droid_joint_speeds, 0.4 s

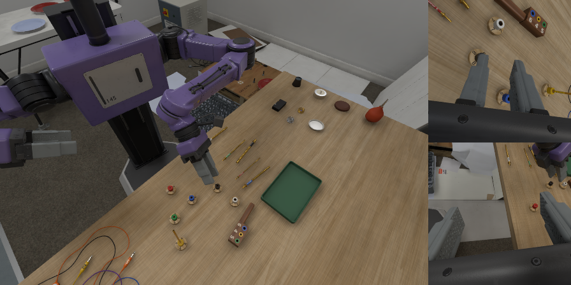R joints 141 97 65 128 122 83 -98, 362 -222 192, 11 88 -47, 90 11 41, 94. L joints 96 30 91 106 23 99 90, 585 31 69, 70 1 -72, 47 -76 45, 29. Torso joints 615. Camera 808 -123 572, -49 37 -79, 60 80 0

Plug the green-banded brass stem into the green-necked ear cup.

[0.00, 0.00, 0.00, 0.00, 0.00, 0.00, 0.00, 0.00, -0.09, 0.21, 0.20, -0.02, 0.33, 0.21, 0.16, 0.69, 0.000]
